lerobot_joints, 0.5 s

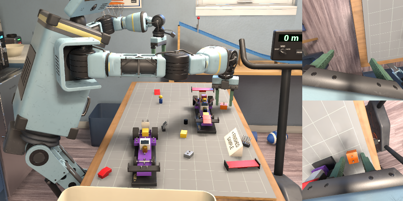R joints 111 30 -90 51 89 -88 -30, 655 -303 35, 0 0 -100, 78 -62 0, 48. L joints 125 35 -96 72 -82 94 -17, 604 260 142, 0 0 -100, -80 -59 0, 110. Torso joints 435. Base. Camera -186 -1378 528, 39 86 -34, 91 -41 -1
{"right_j1.pos": 111.0, "right_j2.pos": 29.5, "right_j3.pos": -90.2, "right_j4.pos": 51.5, "right_j5.pos": 89.1, "right_j6.pos": -87.5, "right_j7.pos": -29.5, "right_grip.pos": 43, "left_j1.pos": 124.9, "left_j2.pos": 35.0, "left_j3.pos": -95.5, "left_j4.pos": 71.6, "left_j5.pos": -81.5, "left_j6.pos": 93.9, "left_j7.pos": -17.1, "left_grip.pos": 100, "t1.pos": 435.0, "forward.pos": 0.0, "left.pos": 0.0, "turn_left.pos": 0.0}

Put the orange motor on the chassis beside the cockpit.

{"right_j1.pos": 111.0, "right_j2.pos": 29.5, "right_j3.pos": -90.2, "right_j4.pos": 51.5, "right_j5.pos": 89.1, "right_j6.pos": -87.5, "right_j7.pos": -29.5, "right_grip.pos": 0, "left_j1.pos": 124.9, "left_j2.pos": 35.0, "left_j3.pos": -95.5, "left_j4.pos": 71.6, "left_j5.pos": -81.5, "left_j6.pos": 93.9, "left_j7.pos": -17.1, "left_grip.pos": 100, "t1.pos": 435.0, "forward.pos": 0.0, "left.pos": -0.1, "turn_left.pos": 0.0}
